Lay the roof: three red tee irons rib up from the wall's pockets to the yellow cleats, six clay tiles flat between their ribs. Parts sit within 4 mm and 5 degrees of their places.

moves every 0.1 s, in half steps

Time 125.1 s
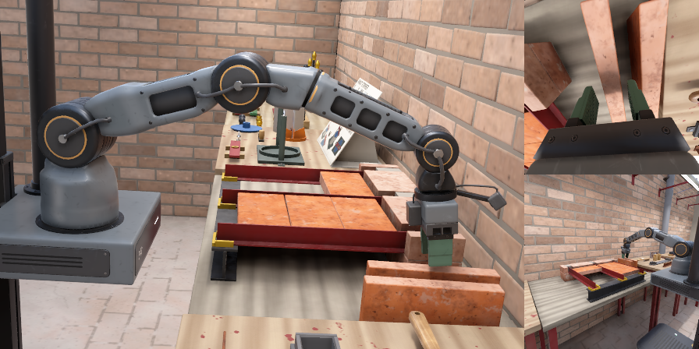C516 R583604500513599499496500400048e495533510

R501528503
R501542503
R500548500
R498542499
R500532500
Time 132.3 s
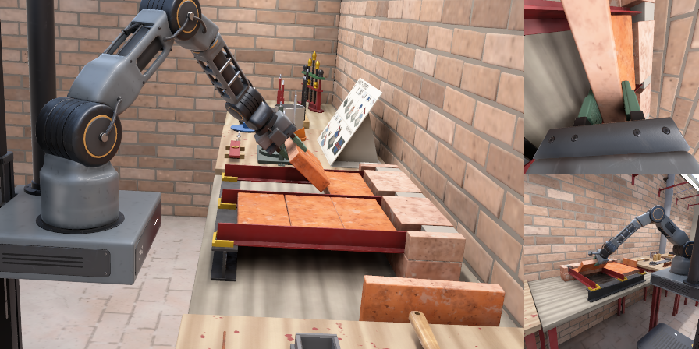C516 R529592633574565516565424502032e455509568

R496528498
R496534498
R496524498
R496512498
R498498499
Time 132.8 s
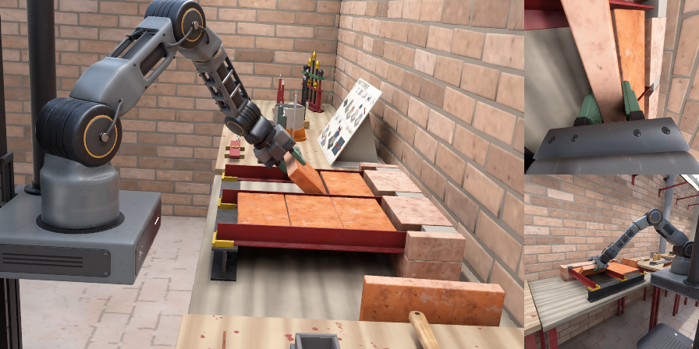C516 R529601633574565516565424502032e456513571

R498494499
hold
hold
R500498500500500500540
R500498500500500500540
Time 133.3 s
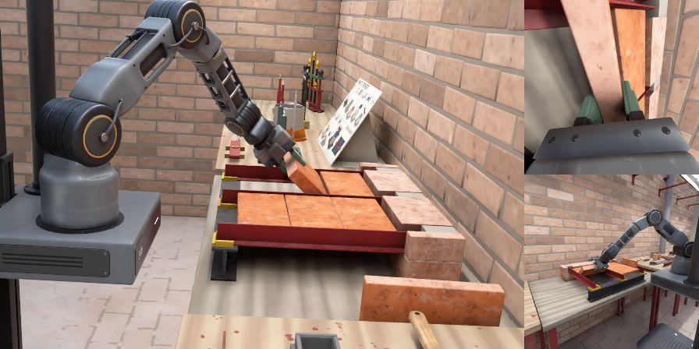C516 R529601633574565516566425502032e457513571

R500500500501500498540
R500500500501500498540
R499500497500500500540
R499500497500500500540
R499498497500500500530
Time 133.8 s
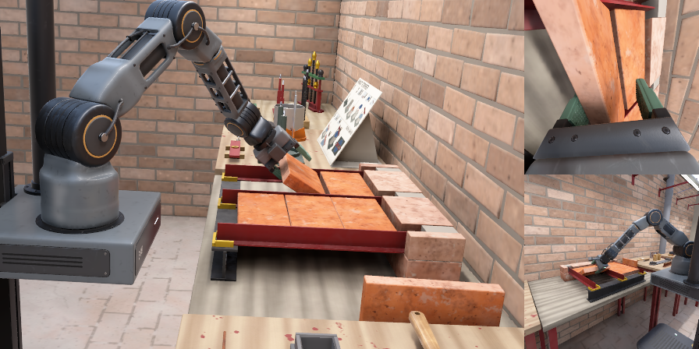C516 R529601633575564516565424502076e457513572

hold
hold
hold
R500502500
R503512499
R507522499
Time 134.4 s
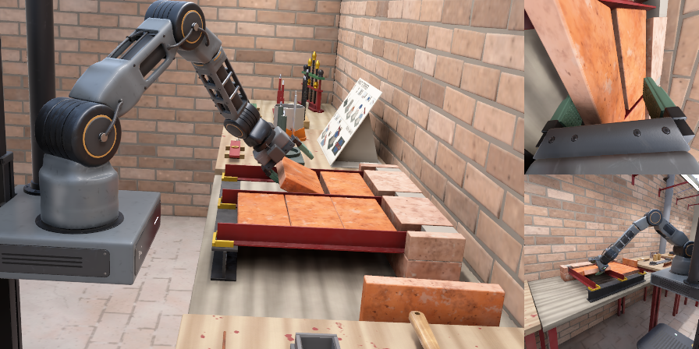C516 R529603633575564516565424502091e457514572

R512532499
R512536499
R509534500
R507528499
R505524498
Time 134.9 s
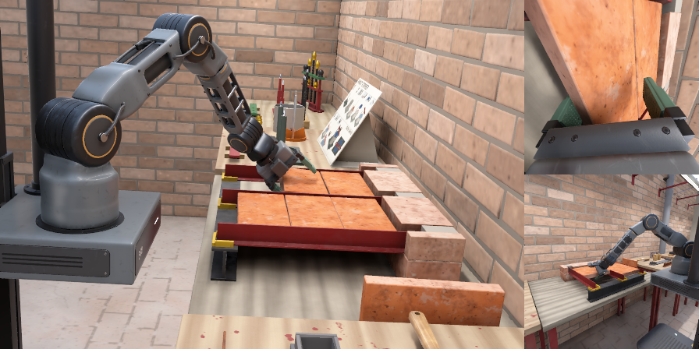C516 R531612633575564516565424502091e460520575

R503516499
hold
R490498498
R477482498
R468472498
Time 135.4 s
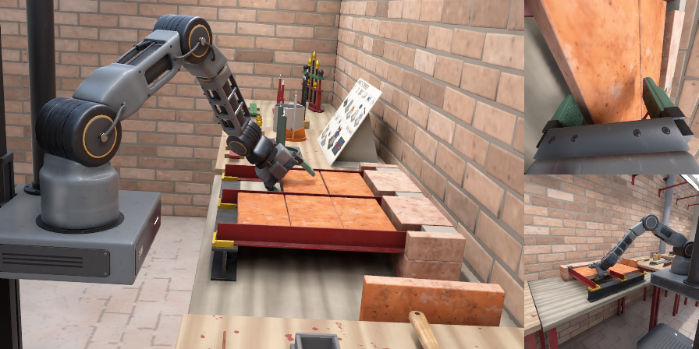C516 R530612633575564516565424502090e459520575

R465470499
R472476498
hold
hold
R500502500
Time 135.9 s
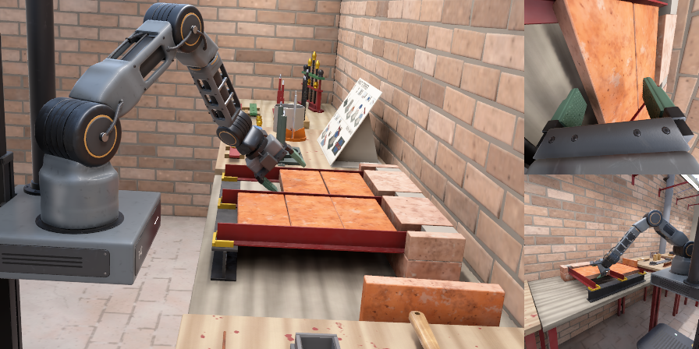C516 R524607633575564516565424502090e456515574

hold
hold
hold
R500502500
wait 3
R500478500501504503460
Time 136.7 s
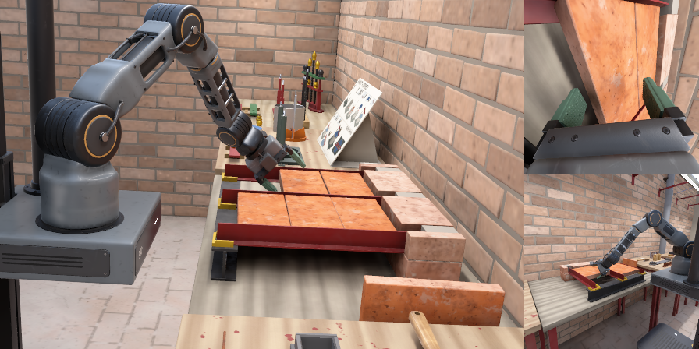C516 R524608633575564516565424502090e456515574

R500454500505508504460
R502428496508514506460
R506412487509520509500
R513422466508524510465
R521446444510526511500
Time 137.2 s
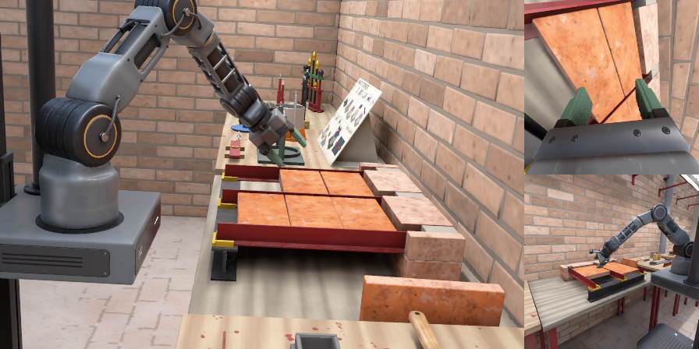C516 R525590629572569510569429487065e452506567

R530474419510526511500
R538494403509524513500
R541502396509524513500
R539504395510526511500
R538506397510526511500
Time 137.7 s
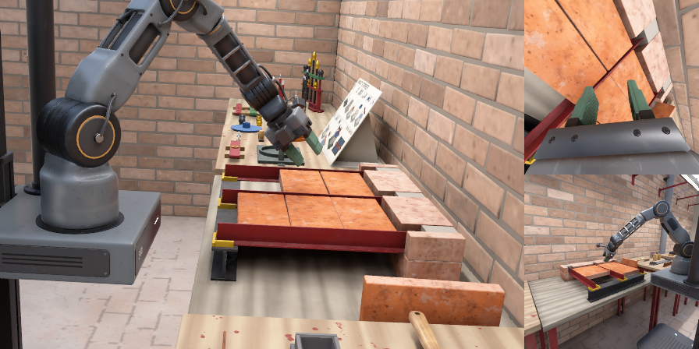C516 R535587604565576501571440463048e455499554

R538506397510526511500
R541504396510526511500
R538504397510524511500
R538504397510524511500
R538504397510526511500
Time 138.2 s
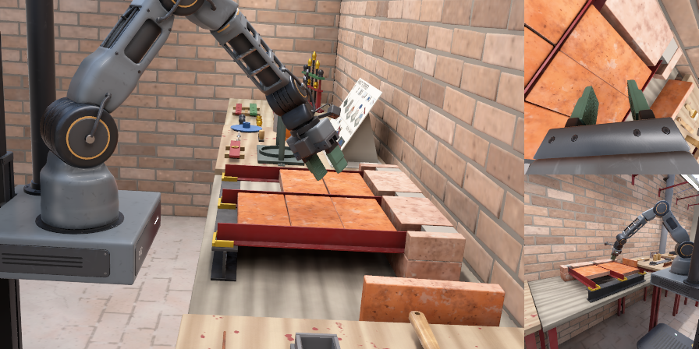C516 R545588575556583495566452442048e460496542

R540504397509526513500
R540504397509526513500
R538506397510526511500
R538504397508524510500
R538504397508524510500
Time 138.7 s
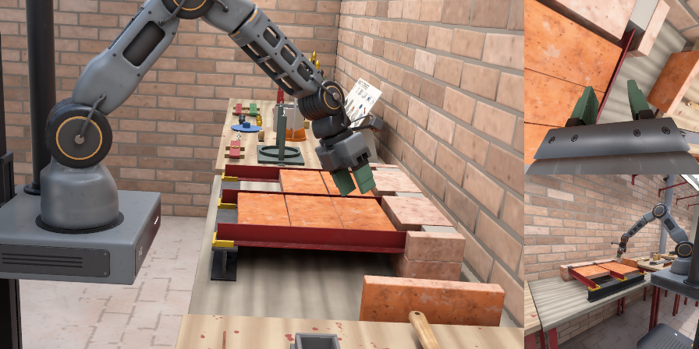C516 R556590547544590491554466423048e467497532

R538504397510526511500
R538504397510526511500
R538506398510526511500
R538506398510524511500
R538504397510524511500
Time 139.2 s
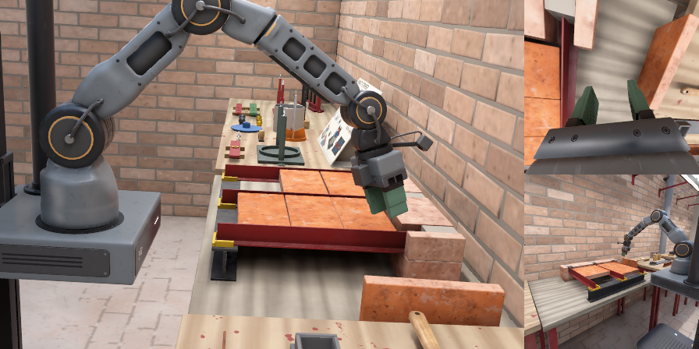C516 R566591519531595492537480409048e476504521

R538504397510526511500
R538506398508526512500
R538508401508526512500
R536514407510526511500
R527532427512528512500
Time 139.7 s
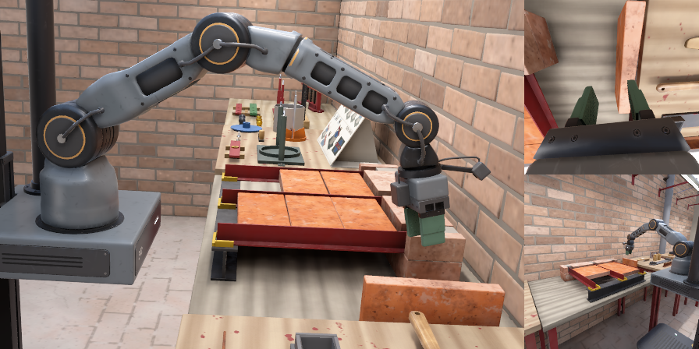C516 R576593492518598495515492401048e487519508

R517548448512528512500
R510548474507522508500
R505536489505514504500
R501520498503506503500
R500510500
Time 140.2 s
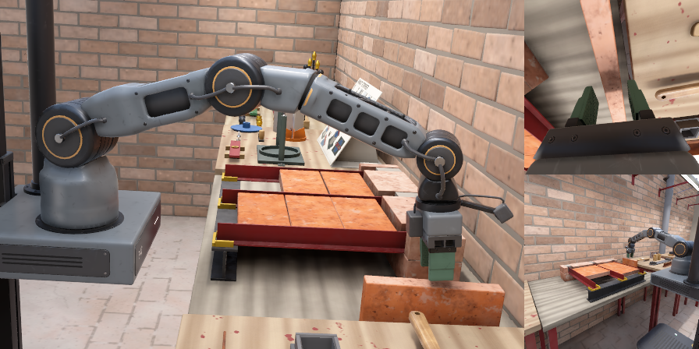C516 R579604485510600500498500400048e494533503

hold
hold
hold
hold
R500500500500502500500
hold
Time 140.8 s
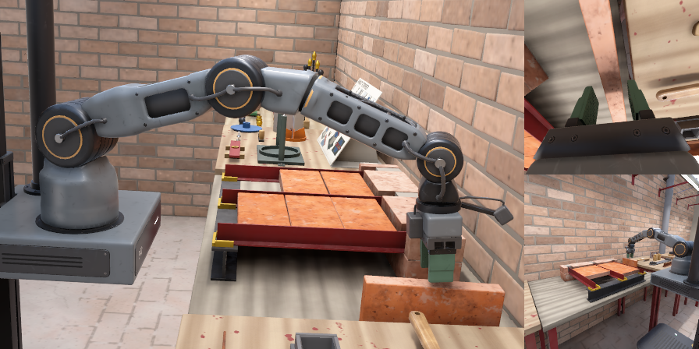C516 R579604485510600500498500400048e494534503

hold
R501512498
R501528498
R501542498
R500548500
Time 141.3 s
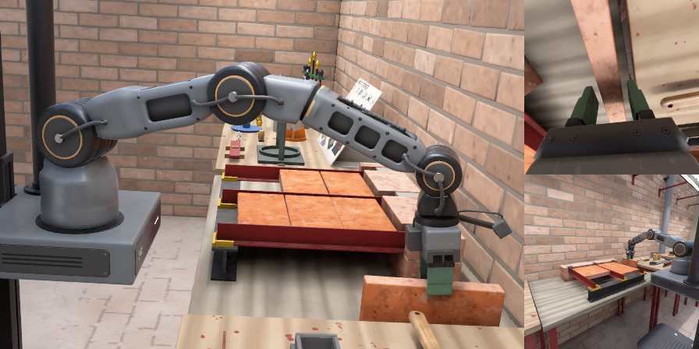C516 R579611484510600500497500400048e495536502

R500542500
R500532500
R500516500
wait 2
R500498500500500500460
R500500500500500500460
R500500500500500500460
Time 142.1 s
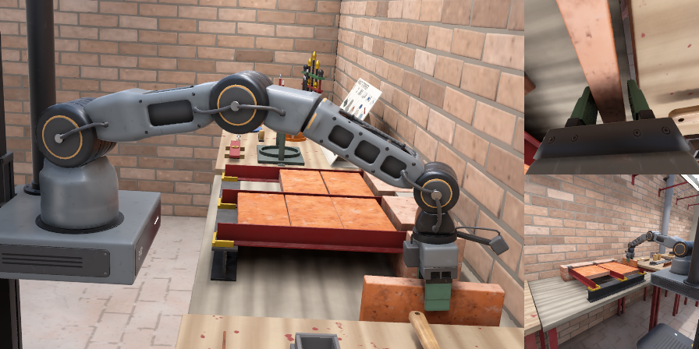C516 R579616484510600500497500400048e496540502

hold
R500500500500500500460
R500500500500500500463
hold
hold
R500496500
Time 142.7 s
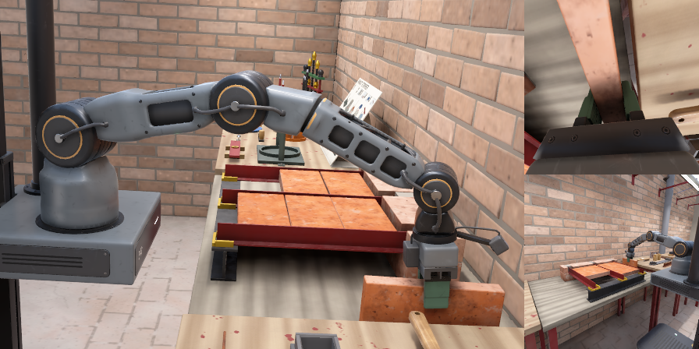C516 R579616484510600500498500400032e496540502

R500478500
R500454500
R503414499
R500380500499500497500
R500370500
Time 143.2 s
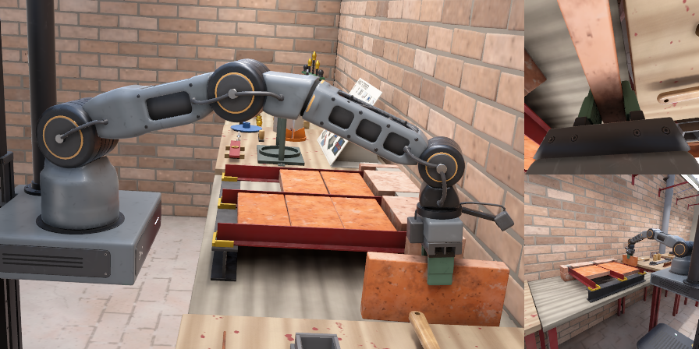C516 R579603484509600500497500400032e494533503

R499378502
R494402513498496499500
R486426526495492498500
R471454555491484496500
R460474578488476497500
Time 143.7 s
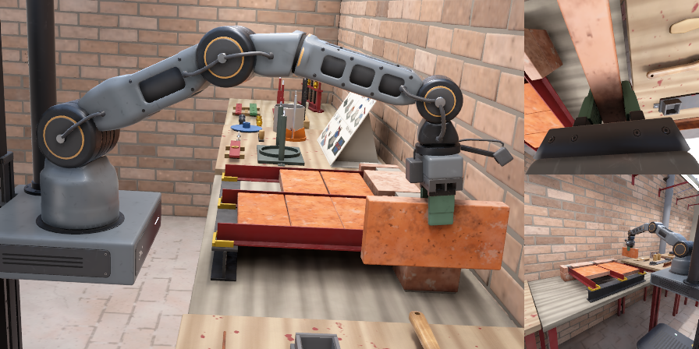C516 R576581490511599497504496400032e488519507

R453486593487472499500
R452486595487472499500
R450486596486472498500
R449488598484470497500
R451488598486470496500
